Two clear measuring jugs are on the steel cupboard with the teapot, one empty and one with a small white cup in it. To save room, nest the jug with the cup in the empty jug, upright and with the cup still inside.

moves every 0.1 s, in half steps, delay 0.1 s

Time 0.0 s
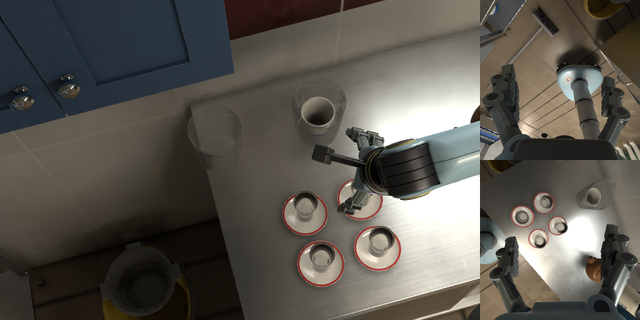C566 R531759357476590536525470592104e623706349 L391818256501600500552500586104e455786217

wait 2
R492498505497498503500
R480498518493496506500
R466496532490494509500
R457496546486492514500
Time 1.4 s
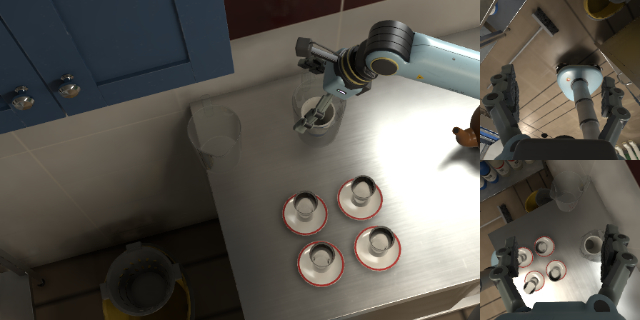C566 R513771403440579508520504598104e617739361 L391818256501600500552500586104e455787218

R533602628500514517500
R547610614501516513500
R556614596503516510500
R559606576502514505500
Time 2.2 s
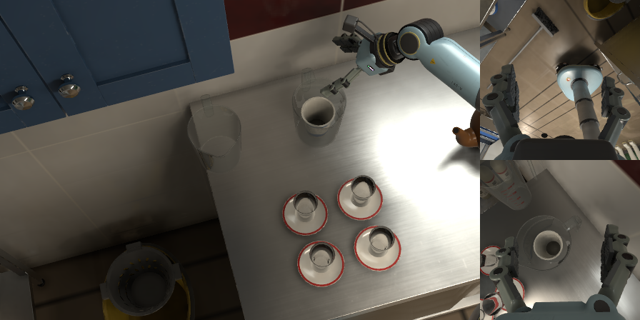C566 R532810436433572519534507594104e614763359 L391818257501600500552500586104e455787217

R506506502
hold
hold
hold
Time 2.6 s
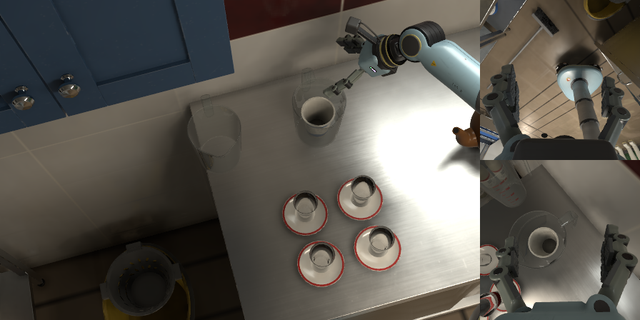C566 R532811437434572520535506594104e614763359 L391818256501600500552500586104e455787217

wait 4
R498510499500500500460
R497526503500500500460
R493546506499500502460
R488562508500500500460
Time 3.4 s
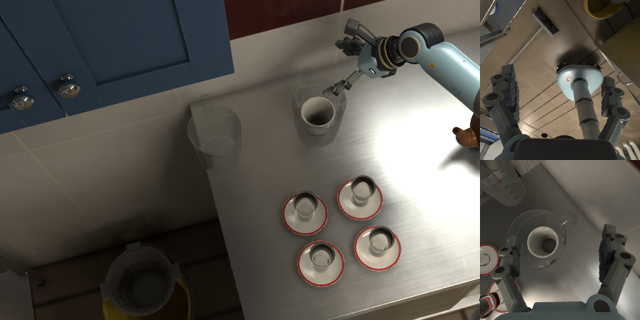C566 R532815437434572520535507594089e612769358 L391818256501600500552500586104e455787218

R487568506500500500461
R490562505
R495546502
R497532501
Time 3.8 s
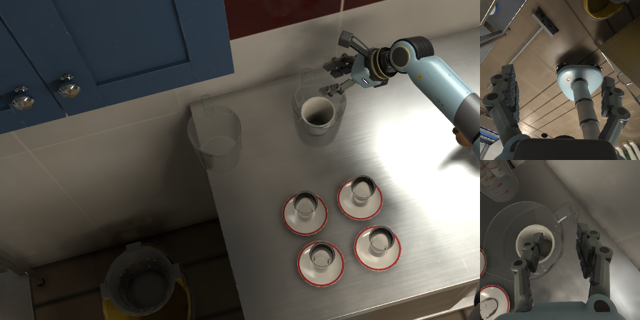C566 R529829438433572519534507594044e604780357 L391818257501600500552500586104e455787218

R500518500
hold
hold
R500498500500500500460
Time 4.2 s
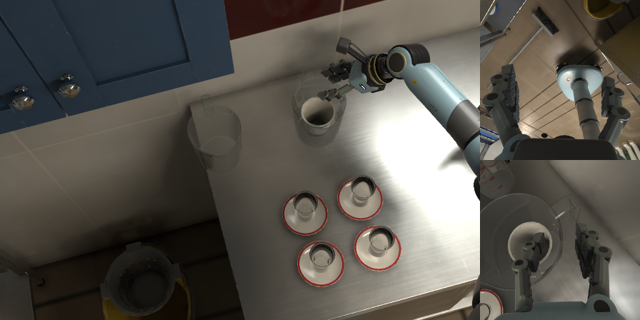C566 R529832438433572519534507594044e602781356 L391818256501600500552500586104e455787218

R500498500500500500460
R500498500500500500460
R501498498502500501464
hold
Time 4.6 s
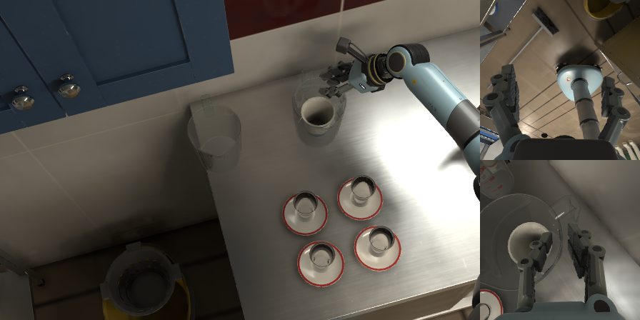C566 R529832438433572519534507594009e603781356 L391818257501600500552500586104e455787218

R501498498500500500500
R500498500
hold
hold
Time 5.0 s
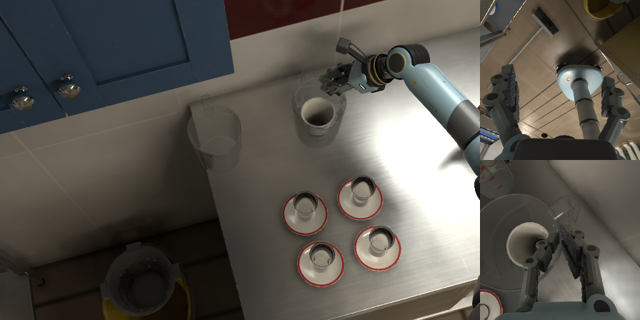C566 R529832439433572519534506594003e602781356 L391818257501600500552500586104e455787218

hold
R501484498
R501466498
R503442499
R501424498
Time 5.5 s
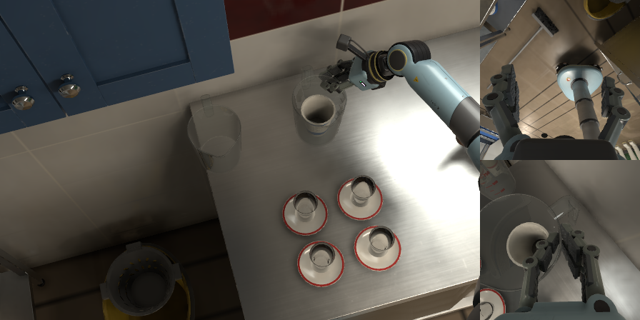C566 R529826438433572520534506594003e605778357 L391818257501600500552500586104e455787218

R495404496497502501500
R488396493497508503500
R470398489498514506500
R451406482497516507500
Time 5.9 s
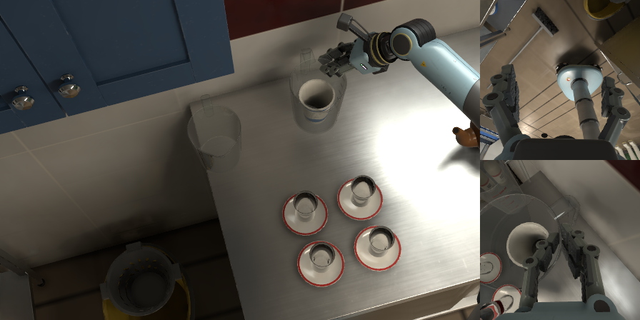C566 R526805437434571523540508591003e611766360 L391818257501600500552500586104e455787218

R433424475497518507500
R419442472496520509500
R407460469496522509500
R403472468496522509500
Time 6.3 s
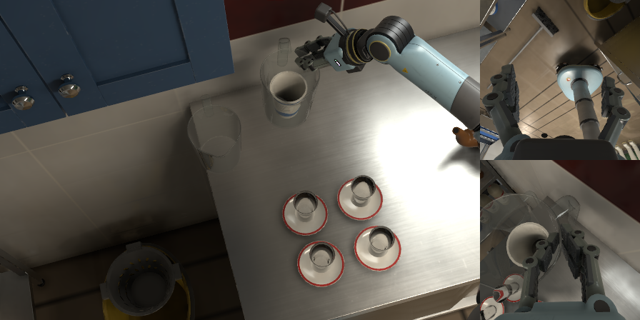C566 R510792432434569531552512584003e604771361 L391818257501600500552500586104e455787218

R399484466496522509500
R402492465496520509500
R409496468497516507500
R423500473498512506500
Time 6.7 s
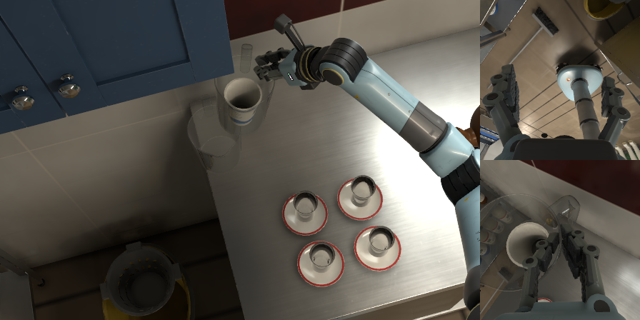C566 R489790425436566539563517575003e583785357 L391818257501600500552500586104e455787218

R441502480499508504500
R463502486
R481500493
hold
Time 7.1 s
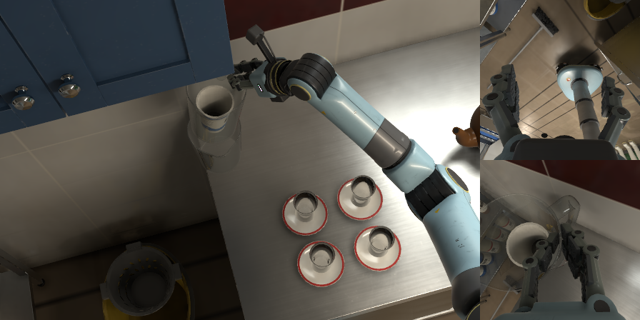C566 R479791422437566541566518573003e572790354 L391818257501600500552500586104e455787218

hold
hold
R504508500502502501500
R506518500504502501500
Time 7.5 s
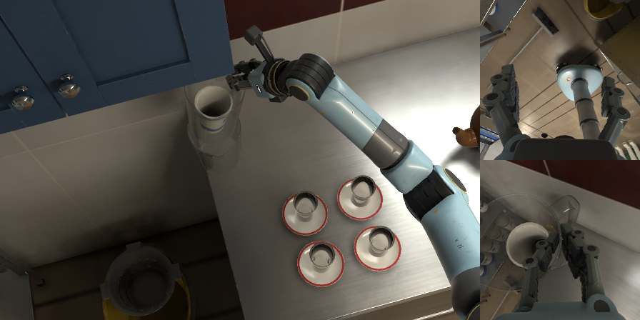C566 R479792422437565541566518573003e572790354 L391818257501600500552500586104e455787218

R501524498506502496500
R493522495505500491500
R488522493505500487500
R487520495505500487500
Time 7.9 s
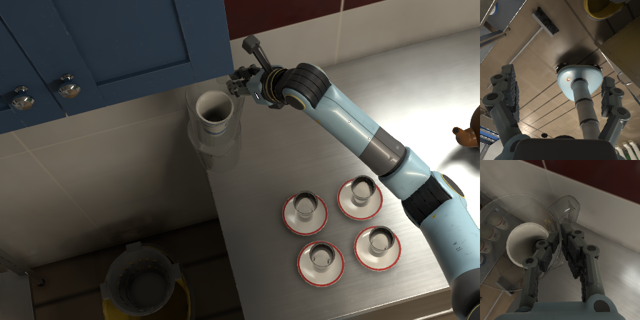C566 R478797422441567544567511573003e570793352 L391818257501600500552500586104e455787218

R487522495503500486500
R489526496502500490500
R495536496502500494500
R499542497
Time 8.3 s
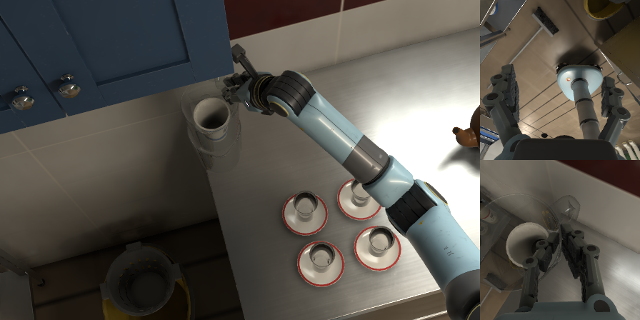C566 R476803421446571546568504573003e564795349 L391818257501600500552500586104e455787218

R501542498500500500500
R503534499
R503524499
R503518499
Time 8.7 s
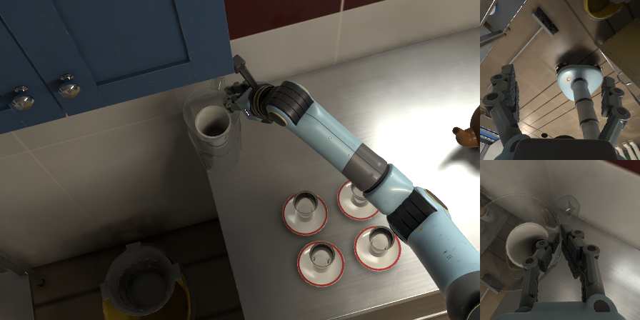C566 R476811421446571546568504573003e565798347 L391818257501600500552500586104e455787218

R501510498
hold
hold
R501504498501500498536
hold
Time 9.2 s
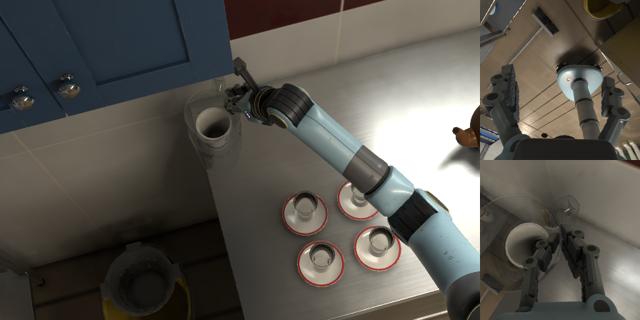C566 R476812421446571546568504573003e565798346 L391818256501600500552500586104e455787218

R500502500500500500500
hold
hold
hold
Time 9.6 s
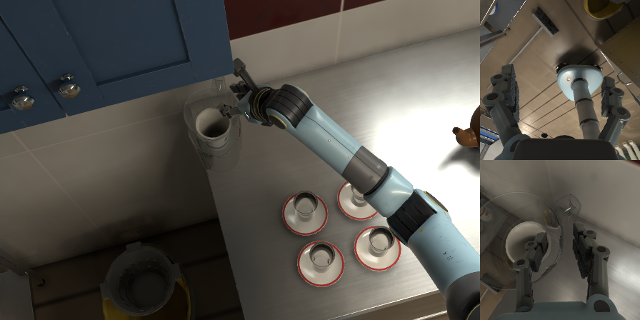C566 R476813421447571546568504573042e565798346 L391818256501600500552500586104e455787217

R501496498
R503488497501500498500
R507476494
R511456489
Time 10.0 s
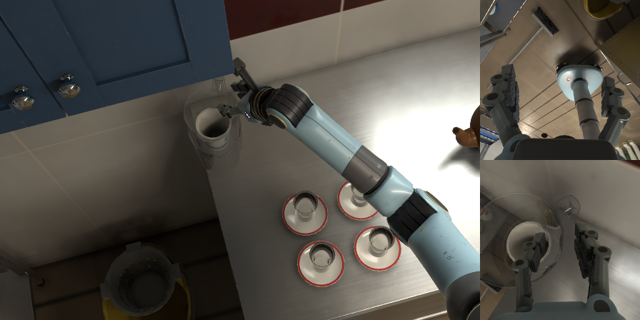C566 R476811421447571546568503573042e565798347 L391818256501600500552500586104e455787217

R517442483498500499520
R531436469500500500500
R545442455502502501540
R556456442501502503500
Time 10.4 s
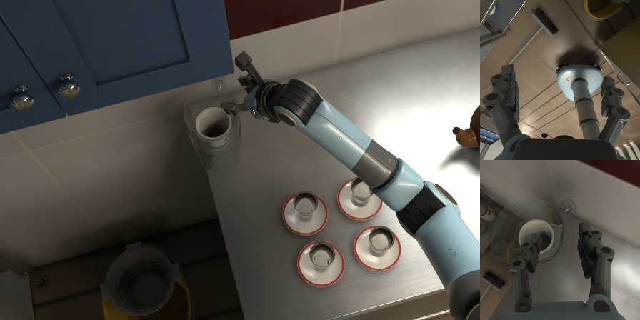C566 R483798414448571547569502572064e573796350 L391818257501600500552499586104e455787218

R560470437501504503540
R557482438501504503500
R548488446
R535492458499500502500
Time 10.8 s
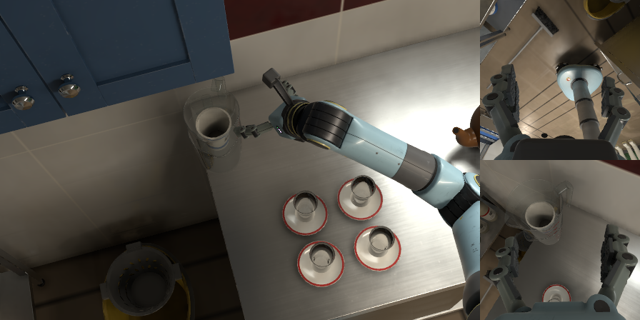C566 R495793402448569550571502570104e592791352 L391818256501600500552499586104e455786218

R524494471
R512498485
hold
hold
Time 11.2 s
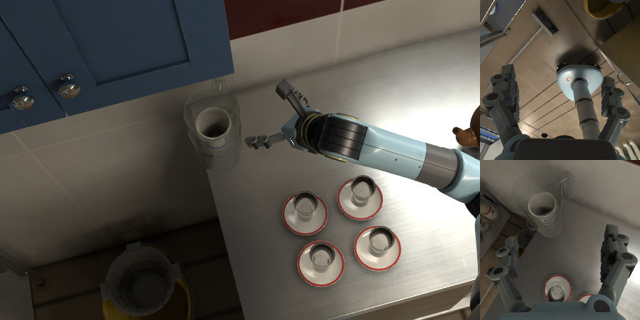C566 R498793398447569550571503570104e599787354 L391818256501600500552500586104e455787217

hold
hold
hold
hold
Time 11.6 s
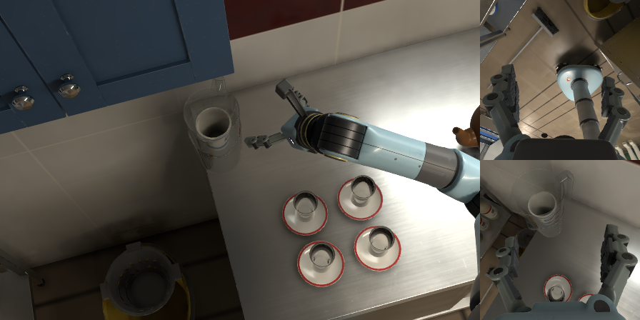C566 R498793399447569550571503570104e598787354 L391818256501600500552500586104e455787218

hold
hold
hold
hold
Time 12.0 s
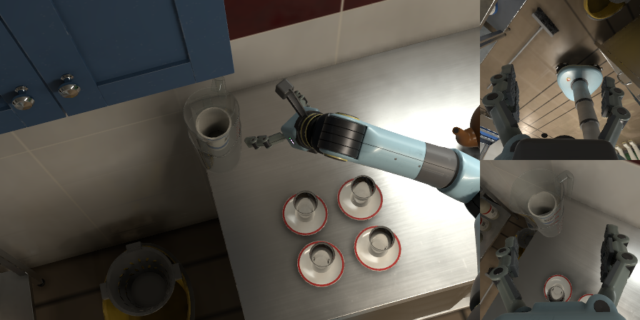C566 R498793399447569550571503570104e598787354 L391818256501600500552500586104e455787218

done
